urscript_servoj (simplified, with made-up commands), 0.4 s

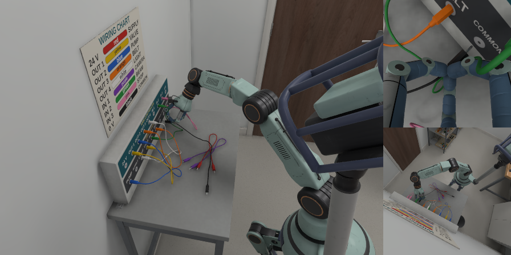R joints 25 34 55 41 75 22, 650 -128 75, 35 46 -82, 61 -77 -18, 1, tips 0 -7 134, 8 4 129, -6 8 134. Torso joints 89. Base. Camera 131 664 829, 35 -68 -64, -89 -45 -2
servoj([0.4312, 0.5877, 0.9654, 0.7242, 1.3003, 0.3765])
rq_move(253)
set_thumb([0.000, -0.007, 0.134])
set_index([0.008, 0.004, 0.129])
set_middle([-0.006, 0.008, 0.134])
set_torso([0.089])
set_base([0.000, 0.000, 0.0000])

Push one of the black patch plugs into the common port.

servoj([0.4215, 0.6156, 0.9005, 0.6983, 1.3283, 0.4382])
rq_move(255)
set_thumb([0.000, -0.001, 0.129])
set_index([0.007, 0.004, 0.129])
set_middle([0.002, -0.001, 0.127])
set_base([0.000, 0.000, -0.0001])
